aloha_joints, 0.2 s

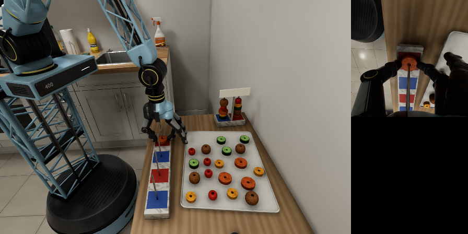R joints 4 43 5 117 -12 20 -10, 630 2 58, 0 -1 -100, 93 36 -1, 37, tips 0 -32 176, 30 94 176, 0 28 177, -30 94 176. Torso joints 580. Camera 922 -511 546, -33 76 -56, 93 35 -7
[0.072, 0.758, 0.095, 2.040, -0.207, 0.356, -0.176, 0.24, 0.000, -0.032, 0.176, 0.030, 0.094, 0.176, 0.000, 0.028, 0.177, -0.030, 0.094, 0.176, 0.580]

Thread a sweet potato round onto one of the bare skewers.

[0.070, 0.764, 0.093, 2.039, -0.208, 0.350, -0.175, 0.15, 0.000, -0.030, 0.176, 0.030, 0.094, 0.176, 0.000, 0.025, 0.177, -0.030, 0.095, 0.176, 0.580]
